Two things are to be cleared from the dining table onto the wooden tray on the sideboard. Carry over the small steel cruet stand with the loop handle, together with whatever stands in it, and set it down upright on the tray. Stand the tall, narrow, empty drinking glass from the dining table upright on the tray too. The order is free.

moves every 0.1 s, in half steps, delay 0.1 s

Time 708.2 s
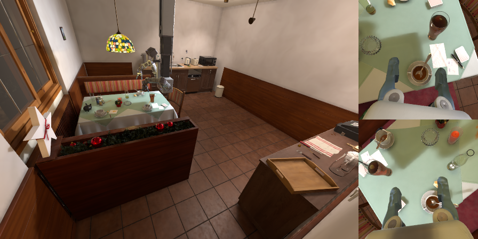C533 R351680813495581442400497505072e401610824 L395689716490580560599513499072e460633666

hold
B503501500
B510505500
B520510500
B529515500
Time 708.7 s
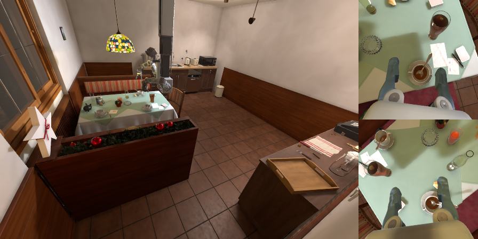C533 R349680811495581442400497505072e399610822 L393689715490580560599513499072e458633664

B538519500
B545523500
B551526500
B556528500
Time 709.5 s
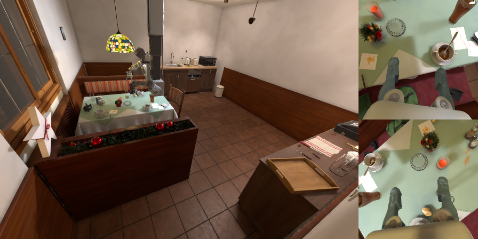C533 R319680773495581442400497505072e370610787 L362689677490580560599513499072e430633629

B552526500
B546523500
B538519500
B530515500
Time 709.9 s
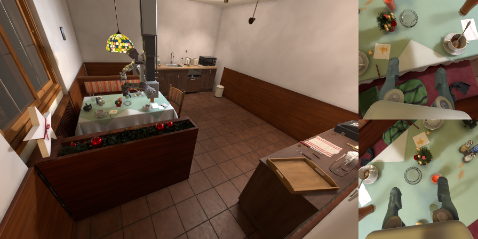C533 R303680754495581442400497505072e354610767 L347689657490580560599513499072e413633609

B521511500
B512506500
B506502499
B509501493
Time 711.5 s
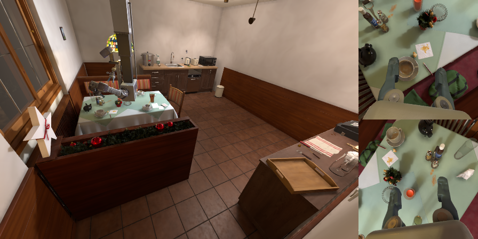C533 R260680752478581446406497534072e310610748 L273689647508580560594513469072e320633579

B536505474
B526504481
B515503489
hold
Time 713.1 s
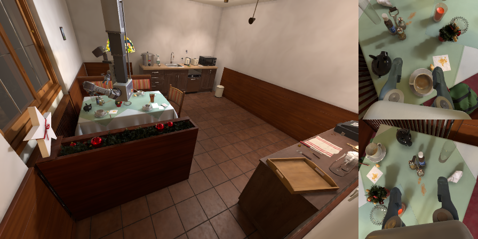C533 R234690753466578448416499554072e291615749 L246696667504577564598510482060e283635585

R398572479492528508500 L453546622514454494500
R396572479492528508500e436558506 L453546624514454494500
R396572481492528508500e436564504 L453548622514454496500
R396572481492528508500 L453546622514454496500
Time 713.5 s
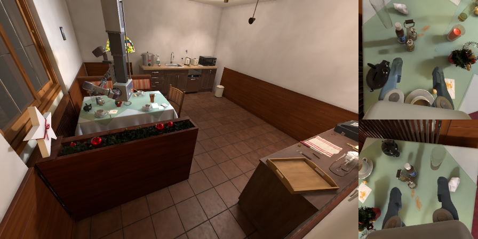C533 R220701750457575450423499564072e280623752 L239703685492574567600507504060e272640598

R398572481492528508500 L453546622514454496500
R398574479492528508500 L453546622514454498500
R400572481492528508500 L455546618512454498500
R412562485494524508500 L461540602512460500500
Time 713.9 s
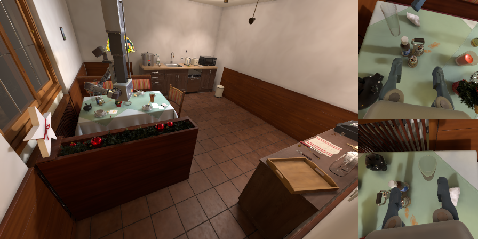C533 R201714746446571455435500576072e270635752 L230712707475569568595502532060e264648615

R432546486494520508500 L470530582510468500500
R458528492496514506500 L482518550
R478514496
hold
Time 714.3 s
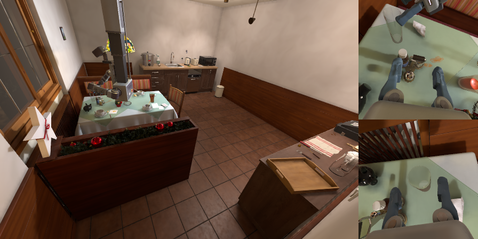C533 R190722744440568458443500582072e265645752 L226716719465566566588500547060e262655630

L498502502
hold
hold
R494514494 L496510508500498500500
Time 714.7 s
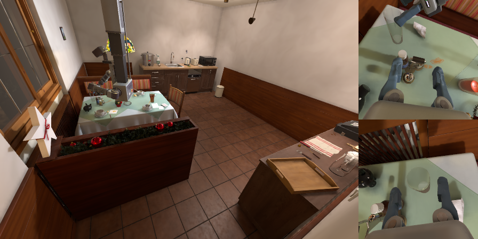C533 R190722744439568459444500583072e265645752 L225717720464566566588500548060e262656631

R486528488 L492520518500496500500
R478544484 L488530526
R472552482 L486534530500496500500
R472550482 L488534528500496500500
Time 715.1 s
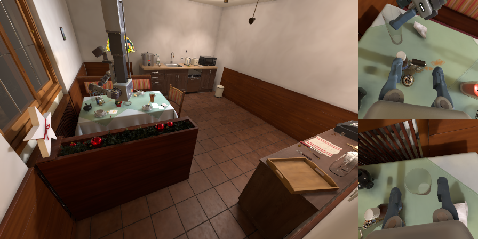C533 R187727742439568459444500583072e263649752 L224720723463566566587500549060e263658634

R476544484 L490530526
R482534488 L492524520
R488524490 L494518514
R492514494 L496510508
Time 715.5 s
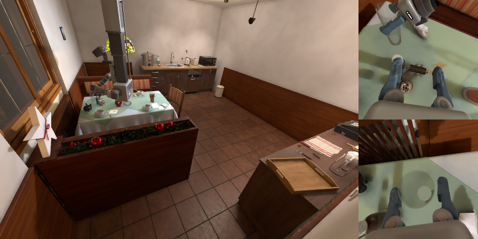C533 R183734740439568459444500583072e261657751 L222725727462566565586500550060e263663640

hold
hold
hold
hold
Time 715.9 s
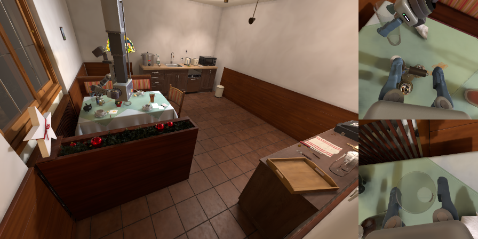C533 R183735739439568459444500583072e260660751 L222726728462566565586500551060e263664641

R500500500500500500460 L500500500500500500460
R500500500500500500460 L500500500500500500460
R500500500500500500460 L500500500500500500460
R500500500500500500460 L500502500500500500460
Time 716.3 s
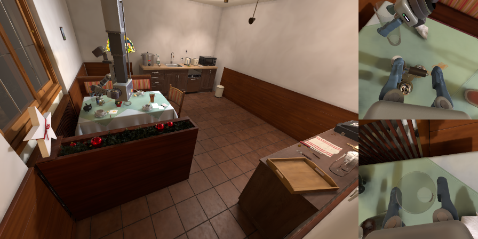C533 R183735739439568459444500583067e260660751 L222726728462566565586500551052e263664641

R502500500500500500460 L500502500500500500460
R502500500500500500490 L504502502500500500460
R502500500500500500490
R502500500500500500490
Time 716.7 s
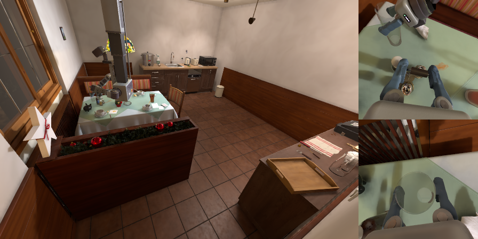C533 R182735739439567459444500583058e260659751 L222725727461566565586501551039e263664641

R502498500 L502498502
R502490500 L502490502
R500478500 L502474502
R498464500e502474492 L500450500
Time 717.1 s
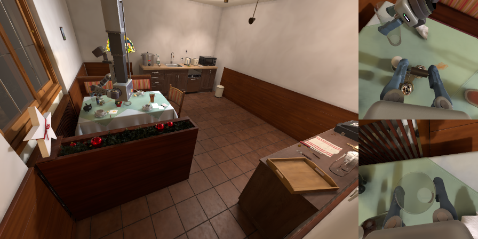C533 R183735739439568459444500583058e260659751 L222725728462566565586500551039e263664641

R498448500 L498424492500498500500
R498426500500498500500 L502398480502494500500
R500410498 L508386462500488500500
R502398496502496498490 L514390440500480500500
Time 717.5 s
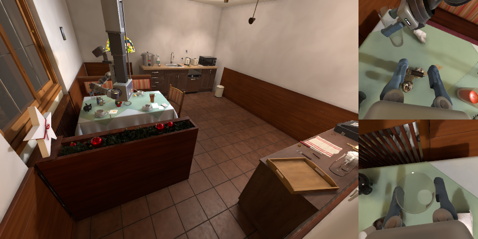C533 R183725739439567459444500583060e261653750 L222712726460565564585500553040e264657639

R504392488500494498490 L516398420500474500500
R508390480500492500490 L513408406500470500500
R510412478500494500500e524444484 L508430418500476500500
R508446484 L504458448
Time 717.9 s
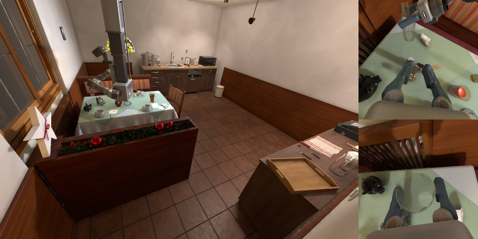C533 R183708737440568457441500581060e265642749 L225696713452565559577500564012e266644628

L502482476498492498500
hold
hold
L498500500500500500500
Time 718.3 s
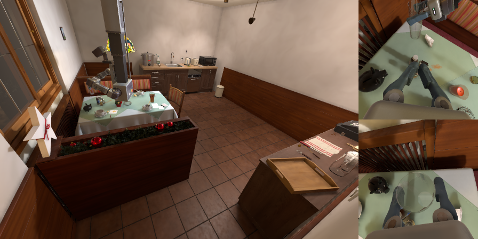C533 R184704736441568456441500580059e267637747 L225692709449566556574500568000e267640623

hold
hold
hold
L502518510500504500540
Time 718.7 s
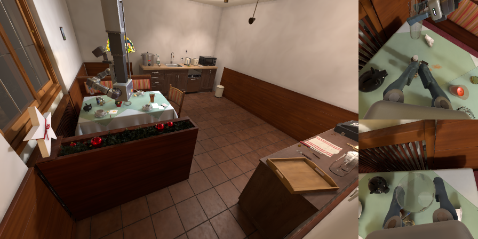C533 R184704736441568456441500580058e267637747 L225692709449566556574500567000e267640623

R500498500500500500490 L504538520500510500540
L506564532500516500540
L508580540500522500540
L510590546500524500540
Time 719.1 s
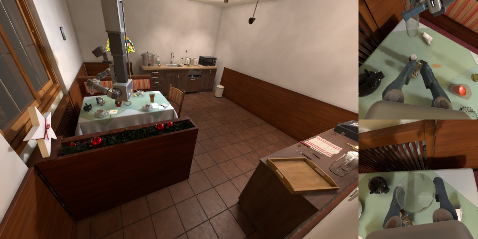C533 R184703736441568456441500580058e267637747 L225699712453566559578500563014e266643625

L512592546500526500540
L510580540500522500533
L508564532500518502500
L504540518
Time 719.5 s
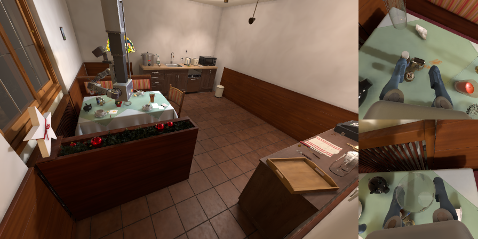C533 R184703736441568456441500580058e267637747 L227713719461566564585500552050e263652630

hold
hold
hold
hold
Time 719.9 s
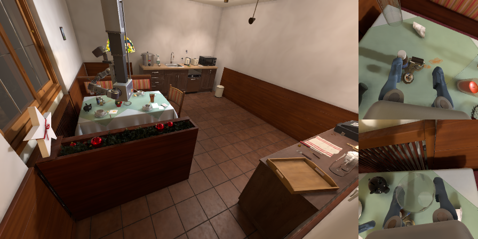C533 R184703736441568456441500580058e267637747 L227716721462566565587500550060e262656632

L496510508500502498500
L492520516
L488532526
L486536530500502500500
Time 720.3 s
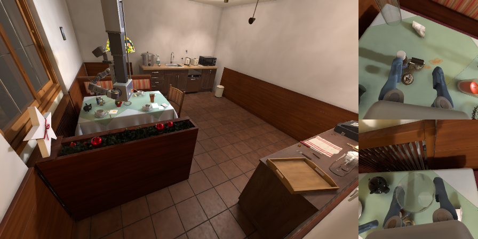C533 R184703736441568456441500580058e267637747 L227718722463566566587500549060e262657633

L488536526
L488530522
L490524518
L492518514
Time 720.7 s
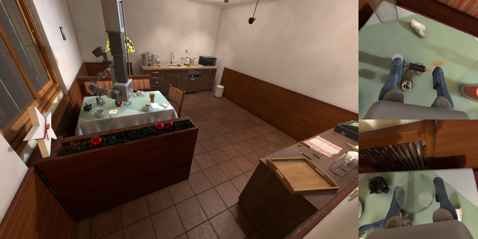C533 R184703736441568456441500580058e267637747 L224724727464566566588500548060e263662638

hold
hold
hold
hold
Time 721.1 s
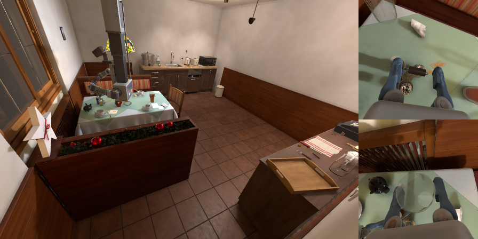C533 R184703736441568456441500580058e267637747 L224726728464566566588500548060e263664640

L500500500502500500460
L500500500502500500460
L500500500500500500460
hold
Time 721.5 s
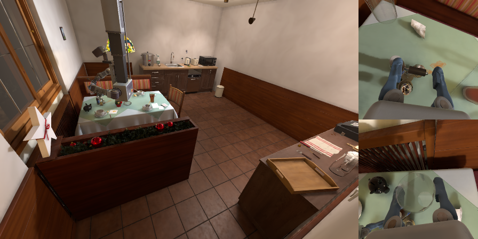C533 R184703736441568456441500580058e267637747 L224726728464565566588500548057e263664640

L500500500500500500460
L500500502500500500460
L502502502500500500460
hold
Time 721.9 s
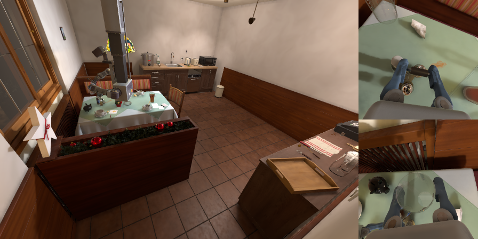C533 R184703735441568456441500580058e267637747 L223726728464566566588500548039e263664640

hold
hold
R500496500 L502498502
R502490500 L502490502
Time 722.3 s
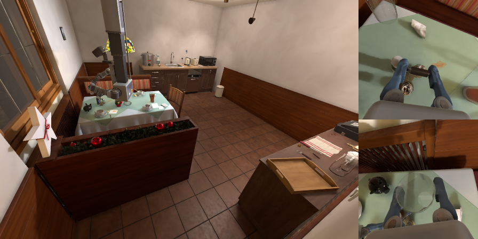C533 R184703736441568456441500580058e267637747 L224726728464566566587500548039e263664640

R502482500 L502476502
R502474498500498500500 L500460502
R500468496 L498436494
R502464492 L500410486500496500500
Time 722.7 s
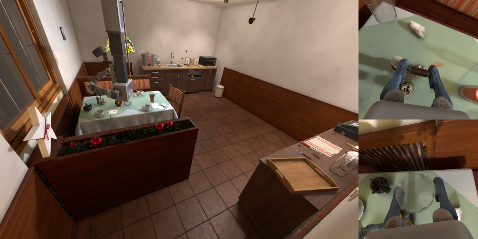C533 R185701735441568456440500580058e268636747 L224722728464566566588500548039e263662640

R504466488500498500500 L506392470500490500500
R506468486 L510384448500482500500
R506470482500498500500 L514386424500474500500
R508472480500498500500 L513394406500470500500
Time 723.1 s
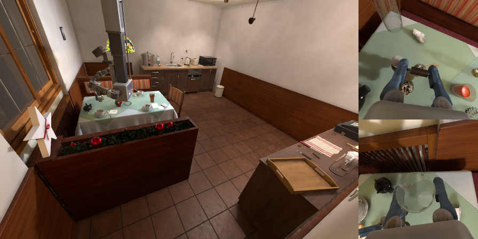C533 R185695734442568456439500580058e270633746 L225706722460566564584499554039e264652634

R508474476 L505404394500468502500
R510476474500498500500 L487414386500466502500
R514476466500496500500 L465424382500466502500
R518476456 L447434380500466500500
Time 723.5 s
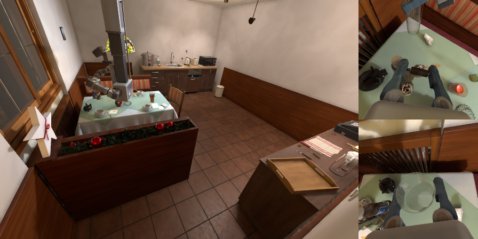C533 R187691730442568455439500579058e272630744 L226690705449566556573499568039e267640621

R524474440500496500500 L431444382500466500500
R530474422500494500500 L419452384500466500500
R537474410e528466440 L411458387500466500500
R539476404500494500500e532466434 L409460387500466500500
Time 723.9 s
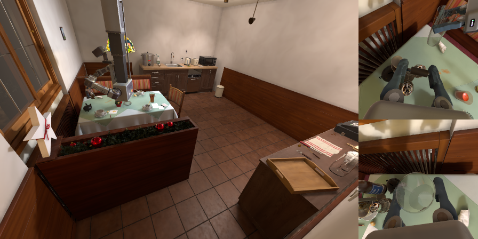C533 R191687719443568454437500577058e275625739 L215682687440566545559499580039e271636610

R541476400500494500500e536468442 L407462387500466502500
R541476398500494500500e538468456 L409462387500466502500
R541474398500494498500e538470466 L407464389500466502500
R541474398500492500500e538474476 L409464389500466500500
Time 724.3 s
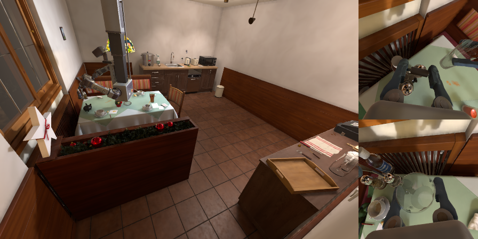C533 R197684705444568452435500576058e281619729 L201677671433566535546499589039e272635605

R539476406e532478486 L415466396500470500500
R534480422500494500500e526484496 L432470414500474502500
R524484446e516488502 L452478438500482502500
hold
